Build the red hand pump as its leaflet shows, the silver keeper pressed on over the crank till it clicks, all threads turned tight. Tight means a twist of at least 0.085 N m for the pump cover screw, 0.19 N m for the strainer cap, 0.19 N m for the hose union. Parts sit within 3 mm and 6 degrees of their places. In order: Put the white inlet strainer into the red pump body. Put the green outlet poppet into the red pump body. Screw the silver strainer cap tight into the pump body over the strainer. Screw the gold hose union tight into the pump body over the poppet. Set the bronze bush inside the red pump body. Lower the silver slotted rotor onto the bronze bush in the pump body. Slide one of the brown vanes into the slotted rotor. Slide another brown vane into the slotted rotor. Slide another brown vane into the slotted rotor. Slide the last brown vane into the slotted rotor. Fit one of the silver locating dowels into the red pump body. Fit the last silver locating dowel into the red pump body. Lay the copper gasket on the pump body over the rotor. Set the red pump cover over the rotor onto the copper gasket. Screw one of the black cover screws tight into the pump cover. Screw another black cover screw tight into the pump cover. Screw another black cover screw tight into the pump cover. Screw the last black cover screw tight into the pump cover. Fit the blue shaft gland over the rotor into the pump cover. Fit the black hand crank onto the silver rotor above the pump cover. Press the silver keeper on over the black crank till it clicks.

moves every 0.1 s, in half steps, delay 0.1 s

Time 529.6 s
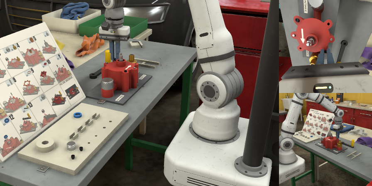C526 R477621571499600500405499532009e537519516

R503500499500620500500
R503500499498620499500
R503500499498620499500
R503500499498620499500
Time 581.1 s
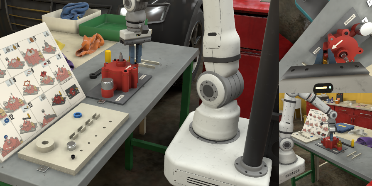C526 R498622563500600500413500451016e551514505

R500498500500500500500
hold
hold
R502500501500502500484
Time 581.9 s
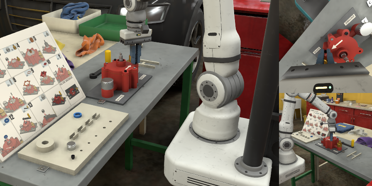C526 R498622563500600500408500460009e551514505

R500500500500620500500
R500500500500620500500
R500500500501620498500
R500500500501620498500
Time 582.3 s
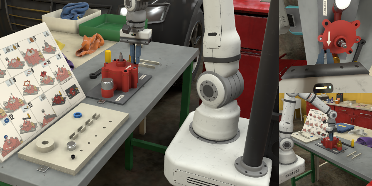C526 R498622563499600500408499539008e551514505

R500500500500620500500
R500500500500620500500
R500500500500620500500
R500500500500620500500
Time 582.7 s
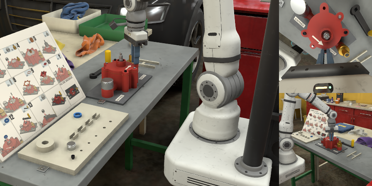C526 R498622563499600500467499595008e551514505

R501500498500620500500
R501500498500620500500
R501500498500620500500
R501500498500620500500
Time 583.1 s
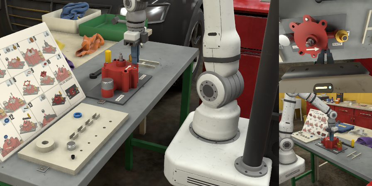C526 R498622563499600500548500588008e551514505

R501500498500620500500
R501500498500620500500
R501500498500620500500
R501500498500620500500
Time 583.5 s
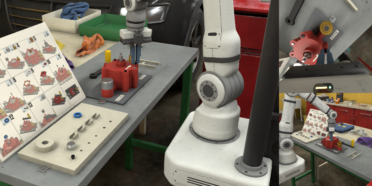C526 R498622563499600500597500523008e551514505

R501500498500620500500
R501500498500620500500
R501500498500620500500
R501500498500620500500
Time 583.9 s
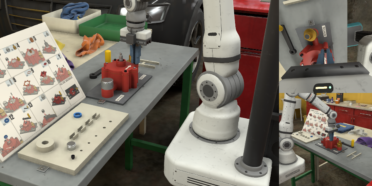C526 R498622563500600500582501443008e551514505

R500500500500620500500
R500500500500620500500
R500500500500620500500
R500500500500620500500
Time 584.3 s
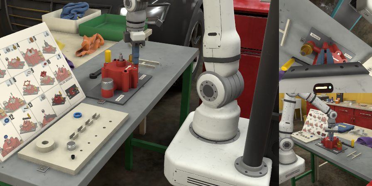C526 R498622563500600500513500401008e551514505

R500500500500612500500
R500500500500574500500
hold
R500500500500506500500
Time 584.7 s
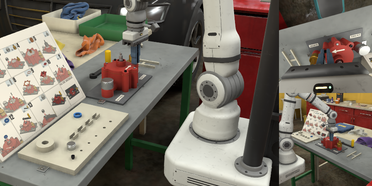C526 R498622563499600500444500417008e551514505

hold
hold
R500500500500452500510
R500500500500406500508
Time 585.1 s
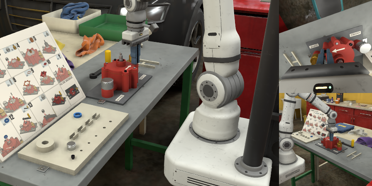C526 R498622563499600500442500419008e551514505

R500500500500382500500
R500500500500380500500
R500500500500380500500
R500500500500380500500
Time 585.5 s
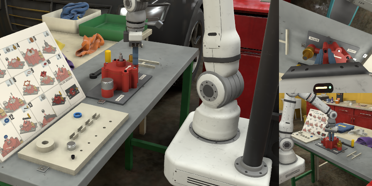C526 R498622563500600500510500400016e551514505

R500500500500380500500
R500500500498380499500
R500500500498380499500
R500500500500380500500
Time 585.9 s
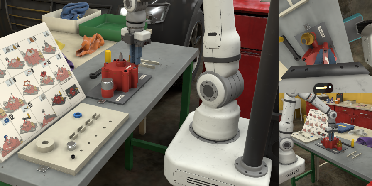C526 R498622563500600500581500441016e551514505

R500500500499380502500
R500498500500380500500
R500498500500380500500
R500500500500380500500
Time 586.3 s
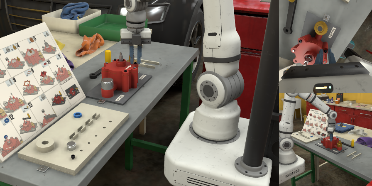C526 R498622563499600500598500520016e551514505

R500500500498380499500
R500500500498380499500
R500500500500380500500
R501500498500380500500
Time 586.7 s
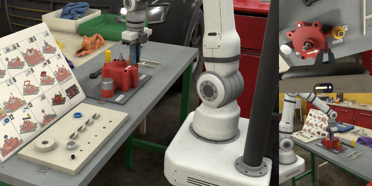C526 R498622563500600500551500586016e551514505

R500500500500380500500
R500500500500380500500
R500500500500380500500
R500498500500380500500
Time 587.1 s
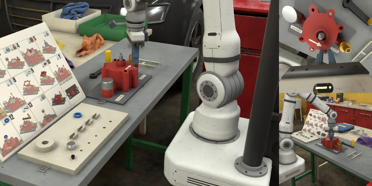C526 R498622563500600500470500595016e551514505

R500498500500380500500
R500500500500380500500
R502500501500380500500
R500500500500380500500
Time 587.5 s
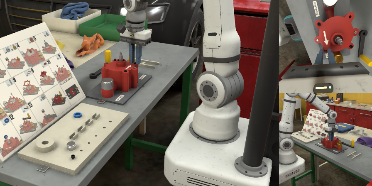C526 R498622563500600501409499542016e551514505

R500500500498380499500
R500500500498386499500
R500500500499426502500
R500500500499470502500
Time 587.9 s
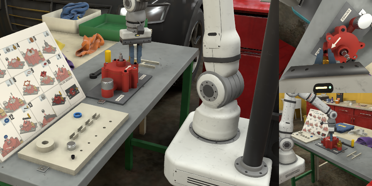C526 R498622563500600500408500461016e551514505

hold
hold
R500500500500502500484
R501500498500510500500
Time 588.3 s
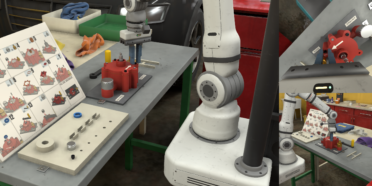C526 R498622563499600500414499449016e551514505

R500500500500546500500
R500500500500588500500
R500500500501614498500
R500500500501620498500
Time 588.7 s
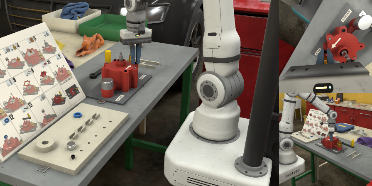C526 R498622563499600500403499478009e551514505

R500500500500620500500
R500498500500620500500
R500498500500620500500
R500498500501620498500
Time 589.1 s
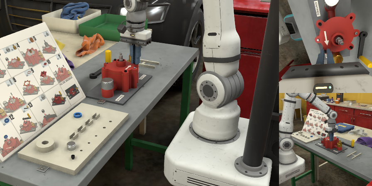C526 R498622563499600500418500557009e551514505

R500498500501620498500
R500498500500620500500
R500498500500620500500
R500498500500620500500
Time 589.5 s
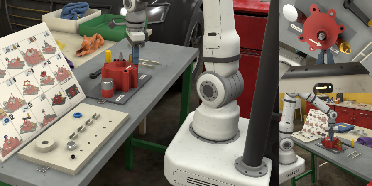C526 R498622563500600500488500599009e551514505

R500498500500620500500
R500498500500620500500
R501498498500620500500
R501498498500620500500
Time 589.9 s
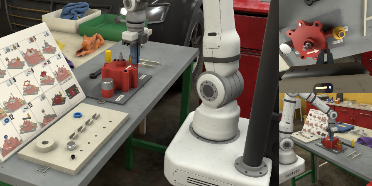C526 R498622563500600500565500576009e551514505

R501500498500620500500
R500500500500620500500
R500500500500620500500
R500500500500480500500
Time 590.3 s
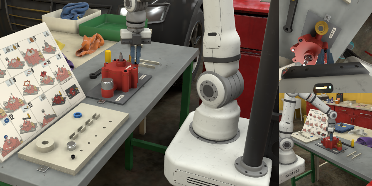C526 R498622563499600500600501503008e551514505

R500500500500434500500
hold
hold
hold
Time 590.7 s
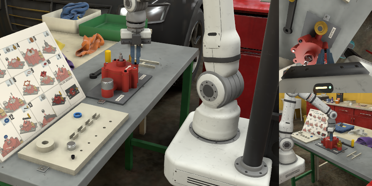C526 R498622563499600500599501511008e551514505

R500500500500546500500
R500500500500592500500
R500500500501618498500
R500500500503620499500
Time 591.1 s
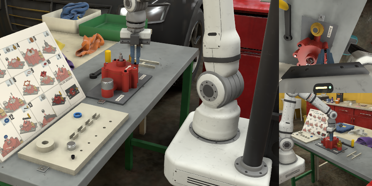C526 R498622563499600500598501482008e551514505

R500500500503622499500
R500500500503614499500
R502500501500574500500
R502500501500530500500
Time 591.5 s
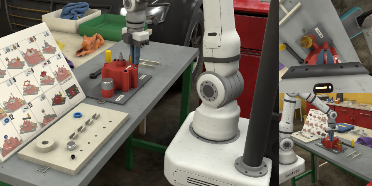C526 R498622563500600501553501415008e551514505

hold
hold
R500500500500500500510
R500500500500500500507
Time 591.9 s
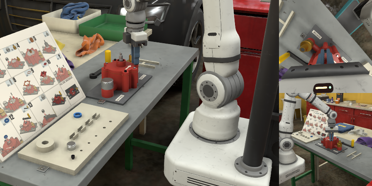C526 R498622563500600501542501409008e551514505

hold
hold
hold
hold
R499472494502494501507
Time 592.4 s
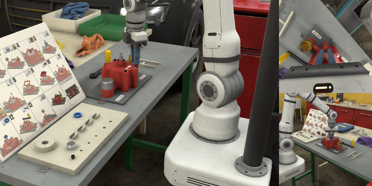C526 R498622563500600501542501409015e551514505

R495446485501488503500
R487432457501476503500
R478440425500464500500
R467460394500456500500
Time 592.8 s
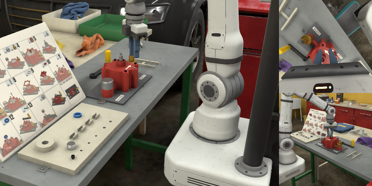C526 R496613557499600501552502415022e555513500

R462480375500452500500
R459500369499452502500
R459510369497450501500
R460520367498450499500
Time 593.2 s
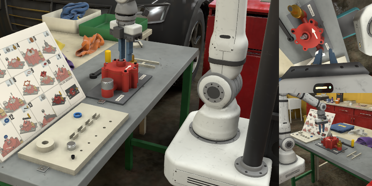C526 R488609533498600502577503436022e563512492

R460524367498450499500
R460528367497452501500
R459530369497450501500
R459532369497450501500
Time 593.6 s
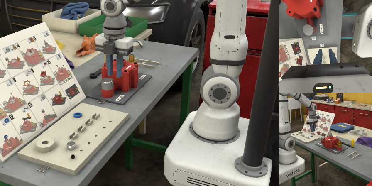C526 R481614506498600501594502466022e563512491

R459534369497450501500
R459534369497452501500
R461534370497450501500
R459536369497450501500
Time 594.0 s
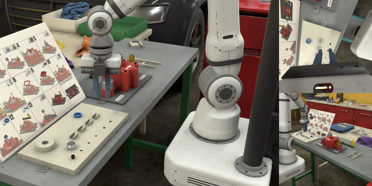C526 R472620480498600501600502500022e553513490

R459536369497450501500
R459536369497452501500
R462536372498452499500
R466534385499456502500
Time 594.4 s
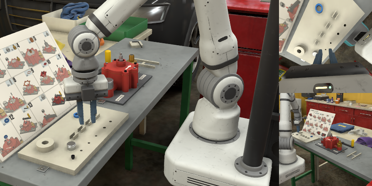C526 R465627454498600500594502534022e539516482

R470532401499462502500
R477528427497474501500
R484524450498482499500
R491516476
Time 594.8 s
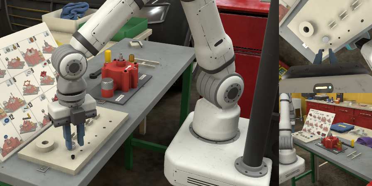C526 R459633436499600499584502554022e528521472

R498508492
hold
R500500500
hold
R500504500
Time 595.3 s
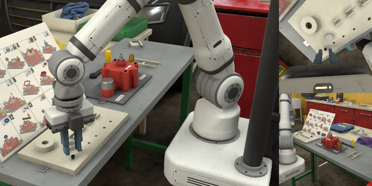C526 R459634434499600499582502557022e526522470

R500516500
R500524500
R500524500
R500516500
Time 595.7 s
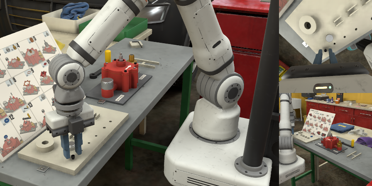C526 R458637434499600499583502556022e524523470

hold
hold
hold
R500500500500500500478
hold
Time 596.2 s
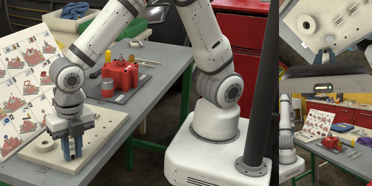C526 R458639434499600499583502556022e523524469

hold
hold
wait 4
R500476500
R501450503500496500500
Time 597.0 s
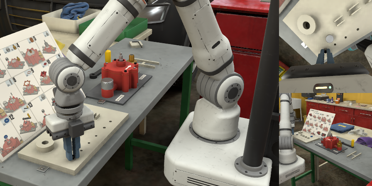C526 R458639434499600499583502556009e523524469

R502428515500476500500
R503426533500452500500
R504436559500434500500
R507454584500426500500
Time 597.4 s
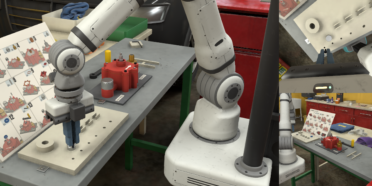C526 R459627437499600499572502569009e530520474

R508470597500424500500
R509478600502424501500
R510480601502424501500
R510484601503422499500
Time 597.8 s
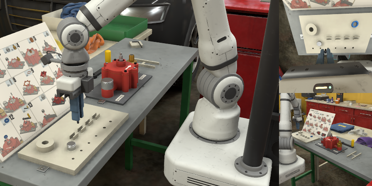C526 R460620455498600497528503596009e538516482

R509486602503422499500
R508488601502422501500
R509488602502424501500
R509488602502424501500
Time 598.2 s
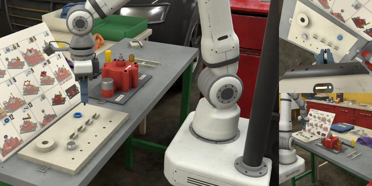C526 R462617475499600498475502597009e544515488

R509490602503422499500
R509490602503422499500
R509490602503422499500
R509492602502424501500
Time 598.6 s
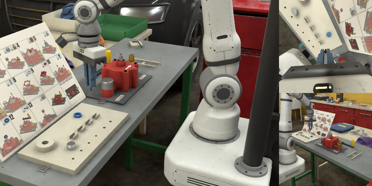C526 R464614496499600498429501570009e547514492

R508492604502424501500
R508494604502422501500
R507494603503422499500
R508496604503422499500
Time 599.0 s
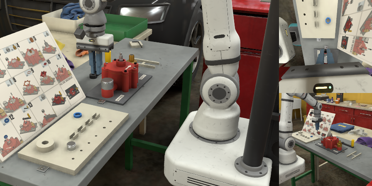C526 R466612516499600498403500524009e547514496

R508496604502424501500
R509500602502424501500
R507506599502424501500
R507514591503430499500
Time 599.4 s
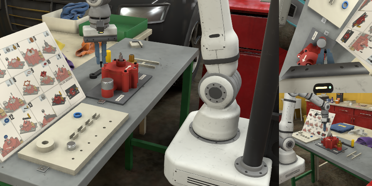C526 R468612537499600499404499471009e544515501

R505526564503446499500
R504532535502464501500
R502524513502482501500
hold
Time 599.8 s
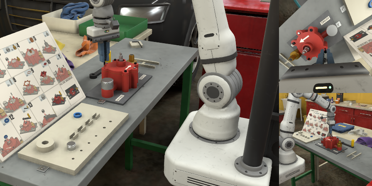C526 R469616551500600500422500437009e539517506

hold
hold
R500502500
R500506500
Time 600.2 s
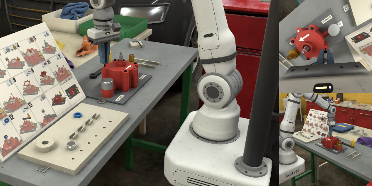C526 R469617551499600501424500435009e539517507

R500508500
R500510500
R500512500
R500512500
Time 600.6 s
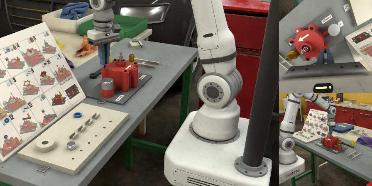C526 R469619551499600501424500435009e538517507

R500512500
R500510500
R500508500
R500504500
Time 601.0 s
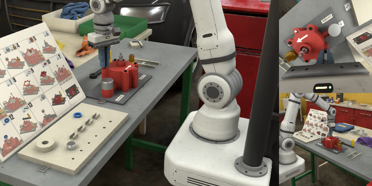C526 R469622551499600501424500435009e537517508

hold
hold
R500502500498546499500
R500502500498592499500
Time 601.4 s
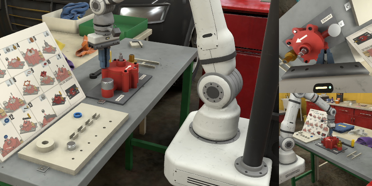C526 R469622551499600501423500436009e537517508

R502502501500616500500
R502502501500618500500
R502502501500618500500
R502502501498620499500
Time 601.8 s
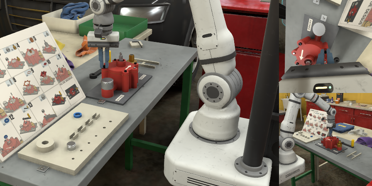C526 R469622551499600500401499510009e537518508

R502502501498620499500
R503502499498620499500
R504502500499618497500
R504502500499618497500
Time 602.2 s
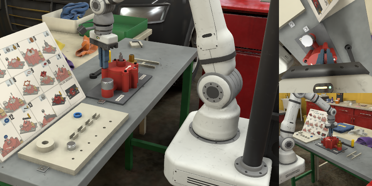C526 R469622551498600499440499580009e537518508

R504502500498618499500
R506502499498618499500
R504502498498620499500
R504502498498620499500
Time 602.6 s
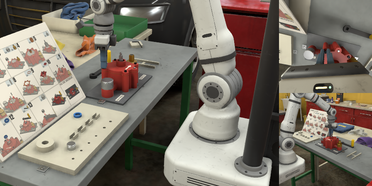C526 R468622551498600500518501598009e537518508

R504502498498618499500
R504502498498618499500
R504502498498618499500
R502502497498620499500
